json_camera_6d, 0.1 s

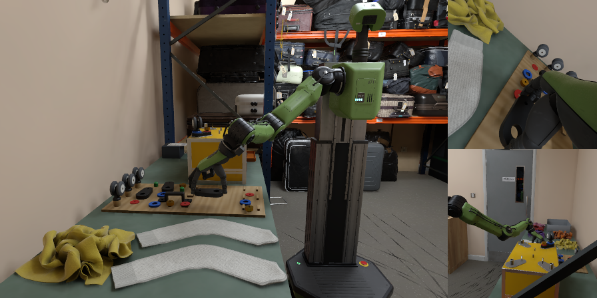R -47 135 911, 2 95 30, -100 -1 9, 89, tips 15 -3 124, 24 100 125, 6 101 125, -10 43 56. Base. Camera 391, 0 -98 -20
{"arm": {"position": [-0.047, 0.135, 0.911], "rotation": [-0.089, 0.299, -0.950, -0.996, -0.012, 0.089], "gripper": 0.089, "thumb": [0.015, -0.003, 0.124], "index": [0.024, 0.100, 0.125], "middle": [0.006, 0.101, 0.125], "ring": [-0.010, 0.043, 0.056]}, "base": [0.000, 0.000, 0.000]}

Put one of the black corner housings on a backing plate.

{"arm": {"position": [-0.042, 0.136, 0.906], "rotation": [-0.071, 0.301, -0.951, -0.997, 0.000, 0.074], "gripper": 0.074, "thumb": [0.016, 0.030, 0.124], "index": [0.022, 0.082, 0.127], "middle": [0.006, 0.086, 0.125], "ring": [-0.010, 0.043, 0.056]}, "base": [0.000, 0.000, 0.000]}
